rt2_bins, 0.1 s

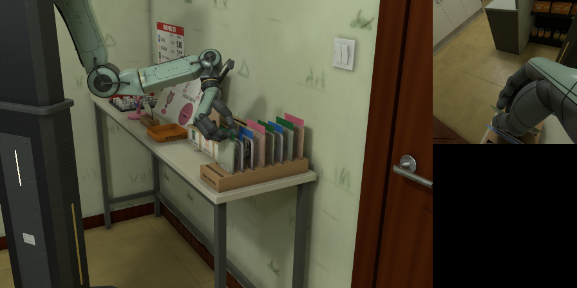R 180 -486 1001, -5 -65 -76, -88 39 -28, 6, tips 19 26 149, 27 50 139, 7 52 136, -13 49 80. Base. Camera -1076 -1073 1472, 84 42 -34, 44 -90 -1

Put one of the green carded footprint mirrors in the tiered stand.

0 128 128 128 128 128 128 255 128 137 129 128 128 128 128 128 128 128 128 128 128 128 128
